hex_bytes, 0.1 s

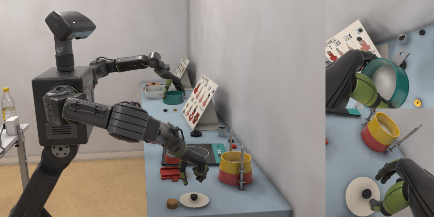R 93 577 1152, 1 100 0, 88 -1 48, 42, tips 15 18 124, 24 75 125, 6 76 125, -10 40 66, -22 39 60. L 47 413 1811, -1 100 2, -87 1 -50, 96, tips 15 11 123, 21 -108 122, 4 -109 124, -12 -107 122, -28 -100 104. Base. Camera 664, -1 26 97, 100 3 0

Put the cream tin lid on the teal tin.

8008008008008008008F480080080080080080080080080080080080080080080093783D75D80280493F106800800800800800800800800800800800800800800800800800800
